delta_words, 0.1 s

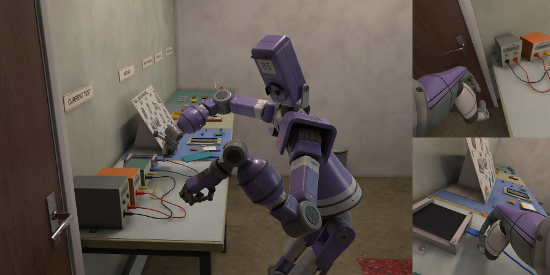R -228 699 1878, -34 94 3, 10 1 100, 0, tips 17 37 106, 19 52 108, 7 44 74, -10 40 66. L -39 565 1140, -5 96 28, 98 0 17, 12, tips 17 -28 107, 17 -66 107, 6 -44 74, -10 -40 66. Base. Camera 1667, -1 29 96, 100 2 0

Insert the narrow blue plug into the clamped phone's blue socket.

R left 11 up 1 near 1 tipaway 0t501504499i501495497m500500499r500500498 L left 2 down 1 tipaway 0 open 1t501501501i500499500m500500499r500500500
